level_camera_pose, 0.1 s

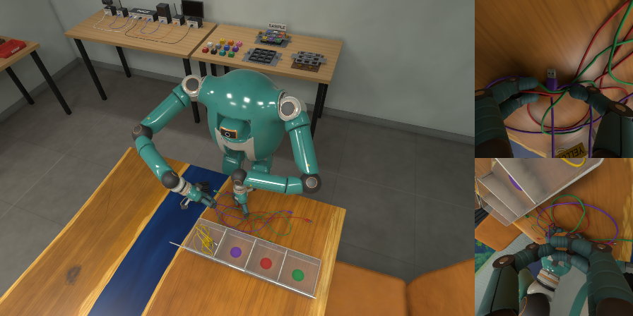R -147 1133 722, 72 69 -10, -39 52 76, 0, tips 0 -7 130, 12 3 131, -12 3 131. L -30 1249 773, 2 100 -6, 39 -6 -92, 43, tips 0 30 130, 12 -30 131, -12 -29 131. Base. Camera 2017, -3 75 66, 100 4 0
R463783430572569490461552576000t500500500i500500500m500500500 L492812443502600494539494408043t500500500i500500500m500500500 B500500500

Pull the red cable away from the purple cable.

R466780432574567491462552576000t500506496i500495497m500496497 Li500500501m500501500
